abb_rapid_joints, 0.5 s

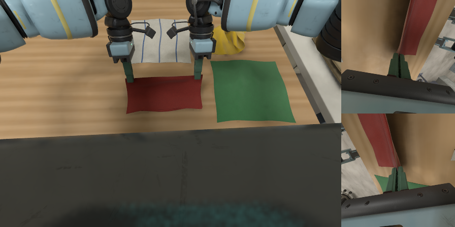R joints 114 18 -105 71 -66 92 -40, 500 -111 873, -44 -1 -90, 90 1 -44, 2. L joints 113 20 -102 72 112 -93 -38, 497 116 875, -44 -1 -90, -90 -2 44, 2. Torso joints 418. Base. Head -3 66. Camera 167 -3 1302, 41 -2 -91, -5 -100 0
T_ROB_R: MoveAbsJ [114.1,17.8,-104.7,70.7,-66.2,92.2,-40.3], vmax, fine, tool0;
T_ROB_R: g_MoveTo 2.2;
T_ROB_L: MoveAbsJ [112.5,20.0,-101.6,72.3,112.3,-93.3,-38.3], vmax, fine, tool0;
T_ROB_L: g_MoveTo 2.2;
Set_torso [418.3];
Set_base [0.0,0.0,0.0];
Set_head [-2.9,65.8];

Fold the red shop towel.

T_ROB_R: MoveAbsJ [108.6,4.3,-105.4,38.3,-64.3,103.5,-56.9], vmax, fine, tool0;
T_ROB_R: g_MoveTo 0.2;
T_ROB_L: MoveAbsJ [107.8,7.3,-102.0,41.7,114.3,-103.5,-54.3], vmax, fine, tool0;
T_ROB_L: g_MoveTo 0.1;
Set_base [0.0,0.1,0.0];
